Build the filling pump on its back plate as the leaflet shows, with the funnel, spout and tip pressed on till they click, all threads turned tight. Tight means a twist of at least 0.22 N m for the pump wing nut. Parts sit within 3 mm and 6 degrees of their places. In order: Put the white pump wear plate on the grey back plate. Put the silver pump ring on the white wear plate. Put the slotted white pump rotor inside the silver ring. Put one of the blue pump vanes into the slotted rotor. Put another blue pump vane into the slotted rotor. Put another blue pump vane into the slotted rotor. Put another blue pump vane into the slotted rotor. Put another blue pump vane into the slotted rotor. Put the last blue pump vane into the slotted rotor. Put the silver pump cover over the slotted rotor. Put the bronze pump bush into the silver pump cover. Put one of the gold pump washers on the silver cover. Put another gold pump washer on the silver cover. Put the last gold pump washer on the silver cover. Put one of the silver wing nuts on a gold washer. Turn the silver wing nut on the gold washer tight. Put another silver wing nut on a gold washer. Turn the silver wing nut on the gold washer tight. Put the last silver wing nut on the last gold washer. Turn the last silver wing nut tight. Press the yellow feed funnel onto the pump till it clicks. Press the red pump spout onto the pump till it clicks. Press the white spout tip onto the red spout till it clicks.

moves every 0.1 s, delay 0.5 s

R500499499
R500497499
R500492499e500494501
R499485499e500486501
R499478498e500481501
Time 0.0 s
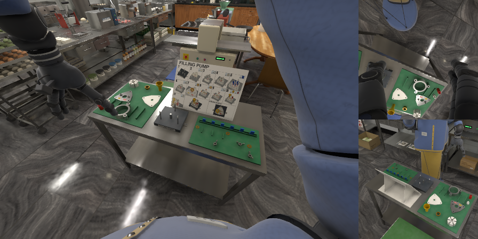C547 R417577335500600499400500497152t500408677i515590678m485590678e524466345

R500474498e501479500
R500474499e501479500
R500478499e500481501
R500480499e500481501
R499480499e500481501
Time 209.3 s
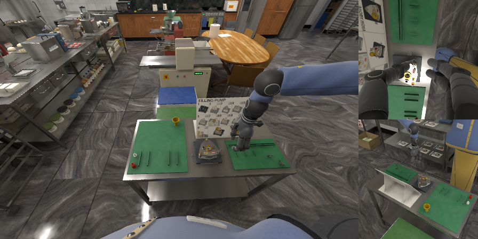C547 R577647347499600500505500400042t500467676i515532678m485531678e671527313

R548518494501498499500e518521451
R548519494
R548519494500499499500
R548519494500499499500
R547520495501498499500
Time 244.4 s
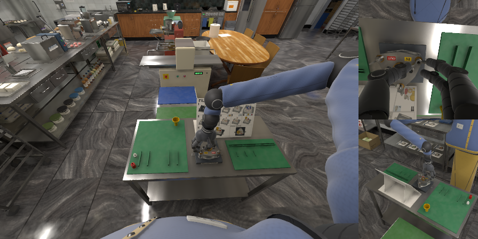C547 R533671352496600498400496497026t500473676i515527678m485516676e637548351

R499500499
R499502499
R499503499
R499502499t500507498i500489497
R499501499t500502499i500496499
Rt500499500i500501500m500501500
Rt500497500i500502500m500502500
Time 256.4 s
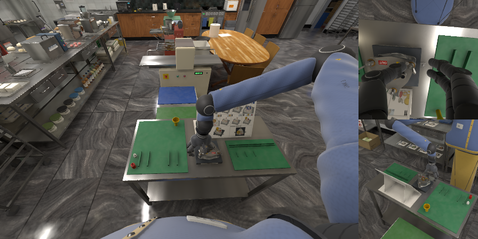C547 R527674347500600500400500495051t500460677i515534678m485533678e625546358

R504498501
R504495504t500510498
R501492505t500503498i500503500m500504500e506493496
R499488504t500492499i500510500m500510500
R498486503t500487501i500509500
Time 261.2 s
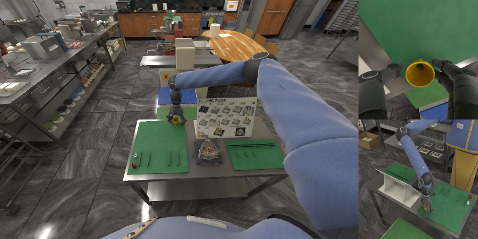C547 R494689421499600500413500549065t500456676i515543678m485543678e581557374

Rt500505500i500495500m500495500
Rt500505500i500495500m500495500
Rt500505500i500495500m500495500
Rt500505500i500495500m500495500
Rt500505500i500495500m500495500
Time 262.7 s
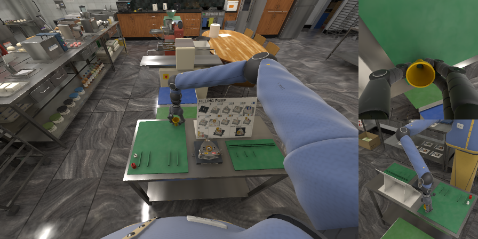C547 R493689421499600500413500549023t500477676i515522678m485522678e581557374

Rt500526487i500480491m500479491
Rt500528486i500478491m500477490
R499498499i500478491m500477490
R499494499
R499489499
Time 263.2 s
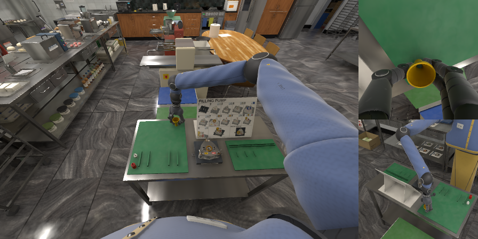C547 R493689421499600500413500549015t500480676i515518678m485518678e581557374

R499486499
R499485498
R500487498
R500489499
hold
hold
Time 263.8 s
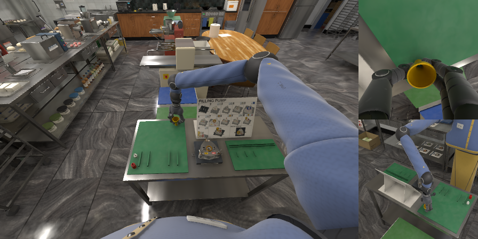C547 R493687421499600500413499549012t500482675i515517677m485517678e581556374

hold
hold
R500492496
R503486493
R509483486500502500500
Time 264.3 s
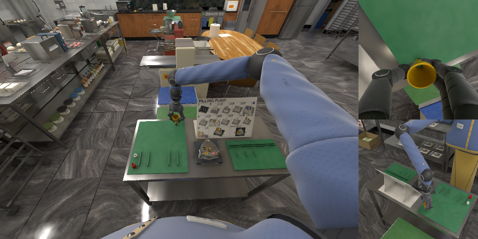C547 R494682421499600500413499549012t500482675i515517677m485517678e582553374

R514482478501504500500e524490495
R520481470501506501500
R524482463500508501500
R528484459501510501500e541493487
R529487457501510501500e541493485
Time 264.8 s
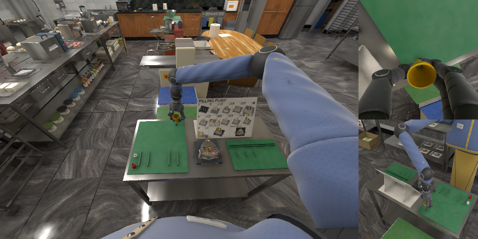C547 R495679419499600500413500550012t500482675i515517677m485517678e584551374

R528488457500510501500
R529491455500511500500
R530490456500511501500
R530493456500510501500e540501479
R530495456500510501500e538500478
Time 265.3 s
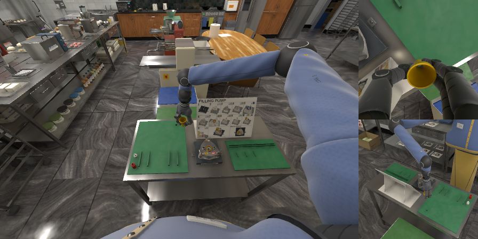C547 R508670401498600503422496562012t500482675i515517677m485517678e603547368

R527497458500510501500e534500479
R525499462500509501500
R521500468500507500500
R517505473500505500500
R512506480500503500500
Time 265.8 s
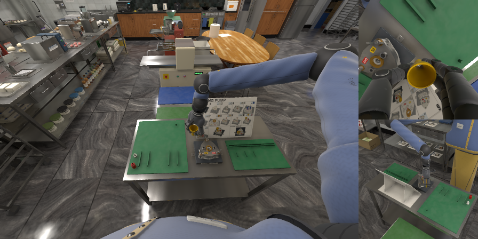C547 R524665377496600506435493576012t500482675i515517677m485517678e626544358

R507506487499502500500
R503506493
hold
R499500498
hold
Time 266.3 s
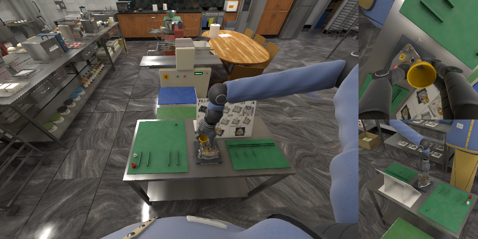C547 R536666360495600508447491584012t500482675i515517677m485517678e641546348

hold
hold
hold
hold
R499501499
R499504499
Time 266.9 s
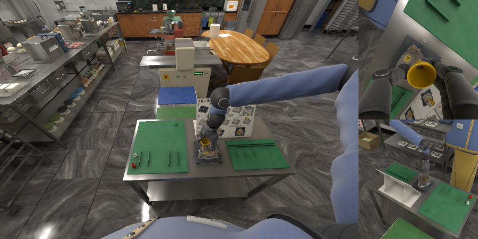C547 R538668357495600507448492585012t500482675i515517677m485517678e643549346

R498504499
R498503499
R499503499
R499503499
hold
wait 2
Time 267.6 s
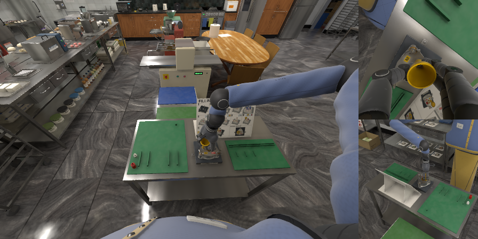C547 R538670357495600507448492585012t500482675i515517677m485517678e643550347

hold
hold
hold
R499501499t500529485i500477489m500475488
R499504498i500476489m500474488
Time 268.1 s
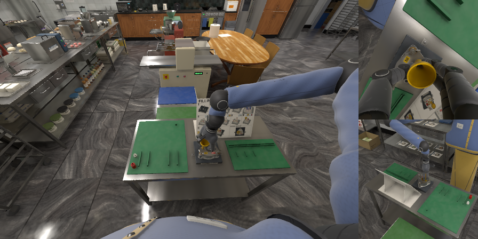C547 R538672357495600507448492585012t500482675i515517677m485517678e643551347

R499505498
R499505499
R499506499e501504501
R499509499e501504501
R499511499t500530484m500475489
R499513499
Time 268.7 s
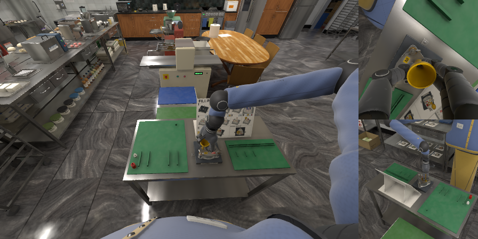C547 R538673357495600507448492585012t500482675i515516677m485517677e643552347

R499514499
R499515499
R499515500
hold
hold
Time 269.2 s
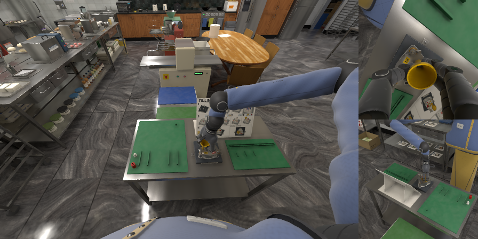C547 R538673358495600507448491585011t500483675i515516677m485517677e643551348

R499510500
R499507500
R499503500
R498500500
R498497499
R498496499
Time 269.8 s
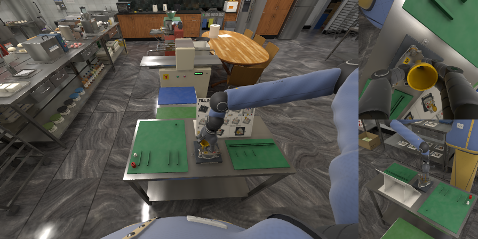C547 R538674358495600507448491585010t500484674i515516676m485517677e643552348

R498496500
hold
hold
hold
R499496499501500500500
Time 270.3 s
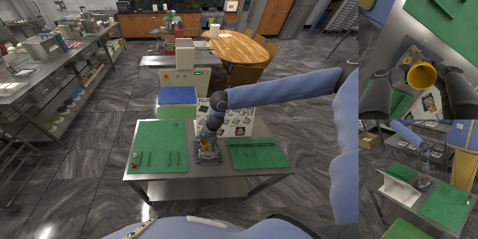C547 R538673357496600507448492585011t500483674i515517677m485517677e642551347

hold
hold
R498498500
R498500500t500522490i500482493m500480492
Rt500508497i500494498m500493498
R499500500t500499500i500501500m500501500
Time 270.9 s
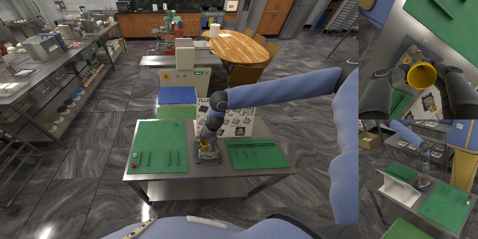C547 R538673357496600507448492585011t500483674i515517677m485517678e642551347

Rt500498500i500502500m500502500
Rt500498500i500503500m500503500
Rt500497500i500504500m500504500
Rt500486501i500515500m500515500
Rt500474501i500523500m500521500
Rt500480501i500519500m500518500
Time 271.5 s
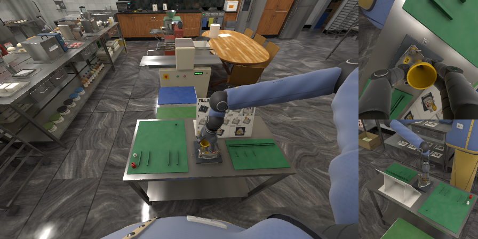C547 R538673357496600507448492585014t500481675i515518678m485518678e642551347

Rt500490501
hold
hold
R499498498
R499493498
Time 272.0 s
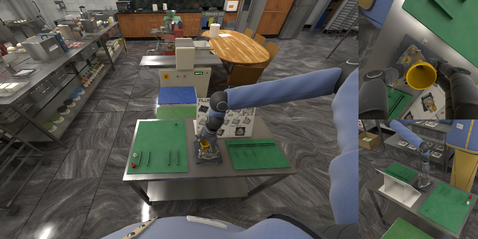C547 R538673357496600507448492585051t500461676i515536678m485535678e642552347

R499485499
R498477499
R498472499t500505500i500496501m500496500e503478497
R497467499t500512500i500488501m500488500e498461499
R494466498500499499500t500512500i500488500m500488500e494460501
R485467496500494499500t500502500i500499500m500499500e490471504
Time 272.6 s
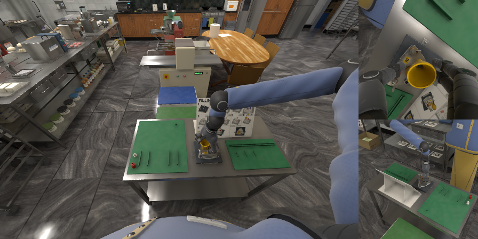C547 R538671357495600507448491585063t500457677i515542678m485542678e643551347

R474469494499488499500t500510497i500493498m500492498e481477510
R462474493499480498500t500503500i500496500m500496500
R453481491500472497500t500509498i500492499m500492499
R448487490500467497500t500519494i500484496m500485496e450487527
R448492489500465497500t500498501i500500501m500501501e448490525
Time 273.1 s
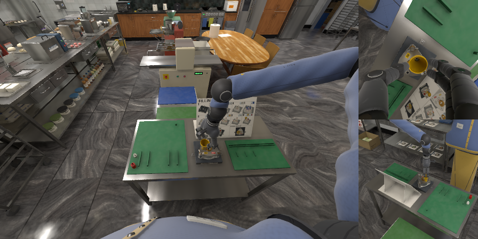C547 R536656357496600508446491584042t500467677i515532678m485532678e641536347

R447496489500463498500e446496523
R448499489500463498500i500508502m500508502e447499520
R448502489500462498500e445500518
R449505489500463498500i500501500e445501515
R448506489499463498500
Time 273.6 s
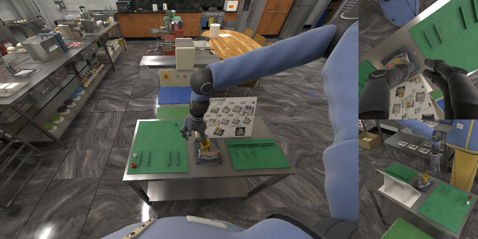C547 R514645353497600506413495549016t500482673i515521676m485520676e620525359

R448508489499463499500
R449510489500463499500
R450512489500463499500e445506505
R451513489500464499500e449505503
R450515489499465500500e448508500
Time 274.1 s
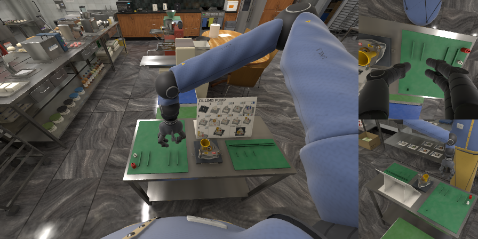C547 R486647347498600503402499480035t500471677i515528678m485528678e587522371

R450519490499466500500
R453520491500468500500
R455523490500470500500
R460525491500474500500
R467526493500480501500
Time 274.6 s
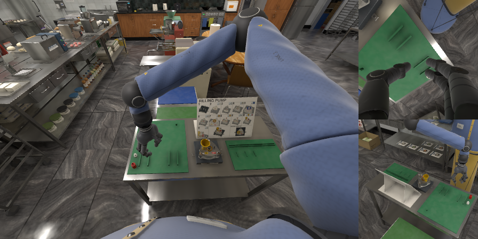C547 R459654342499600501439500421035t500471677i515528678m485528678e555525375

R474526494500486501500e476527497
R484523496500492501500e485526498
R491521497500496501500
R496515498
R498509498
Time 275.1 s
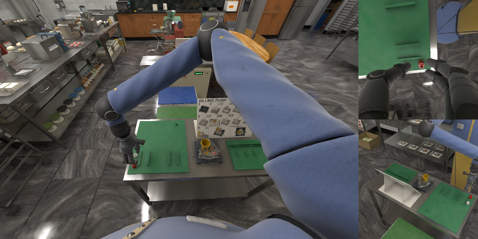C547 R435667337500600499490499401035t500471677i515528678m485528678e527532373

R500504499501500500500
hold
R500499499
hold
hold
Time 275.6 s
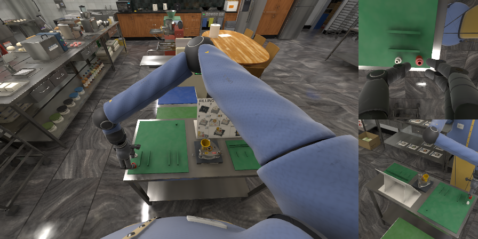C547 R428678336500600499501499400035t500471677i515528678m485528678e518543372

hold
hold
hold
R501499499
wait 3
R499507498
R500514498
R500518498
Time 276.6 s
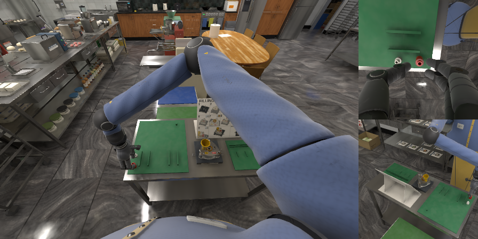C547 R428679336500600499501499400035t500471677i515528678m485528678e518544372

R499517499
R500514499
R500509499
R500504499
hold
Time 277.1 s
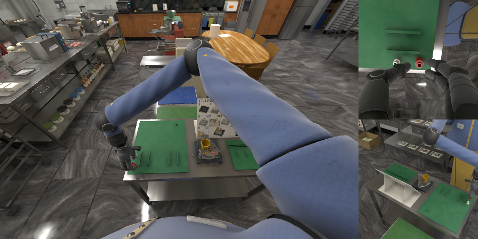C547 R429682336500600499501499400035t500471677i515528678m485528678e518546372

Rt500505500i500496500m500496500
Ri500495500m500495500
Rt500506500i500495500
Rt500505500i500495500m500495500
Rt500505500i500495500m500495500
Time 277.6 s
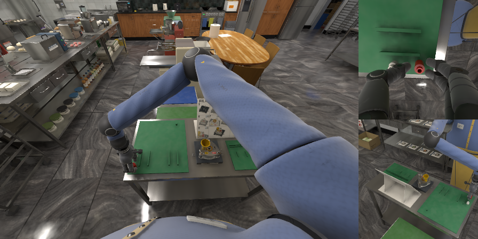C547 R428689336500600499501499400035t500471677i515528678m485528678e517551372

Rt500505500i500495500m500495500
Rt500505500i500495500m500495500
Rt500501500i500495500m500500499
Ri500494500m500501500
Rt500512495i500492497m500491497
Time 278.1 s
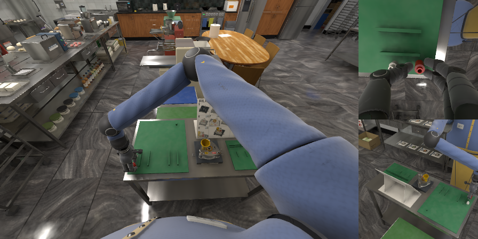C547 R428689336500600499501499400023t500477677i515523678m485523678e517551372

Rt500523489i500485493m500482494
Rt500523490i500485493
Rm500483494
R500495499
R500491499t500520491m500482493
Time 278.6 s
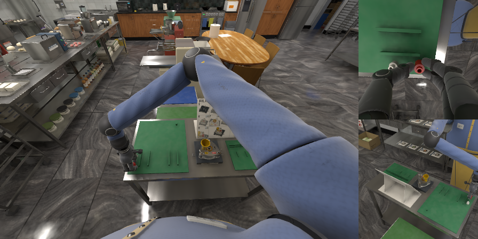C547 R428689336500600499501499400016t500480677i515517679m485521678e517551372

R500489499
R500489499
R499490499
R499492499
R499495499
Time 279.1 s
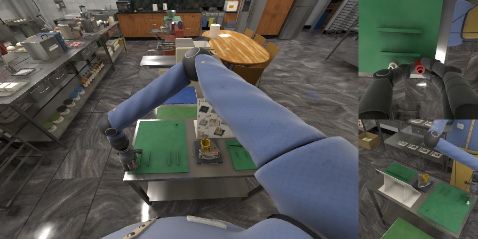C547 R429688336500600499501499400011t500484676i515515678m485519678e517551372

hold
hold
R500492499e501493500
R501485498
R504477498
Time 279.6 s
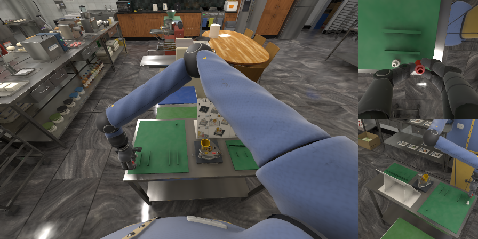C547 R428683336500600499501499400011t500484676i515515678m485519678e518548372

R509471498
R517464498500499500500
R525461497500498500500t500521490i500484493m500481492
R533461498499497500500t500524489i500482492m500478491e534468503
R539465498499496499500t500526487i500480491m500476490e539470503
